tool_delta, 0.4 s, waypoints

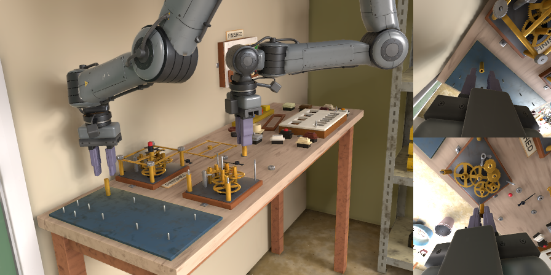R 80 331 1024, 0 100 0, -44 0 90, 11. L -286 383 997, 0 100 0, 100 0 -8, 28. Base. Camera 455, -2 30 95, 100 6 0

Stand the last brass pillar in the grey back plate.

R477488506500500500489 L500500500500500500500
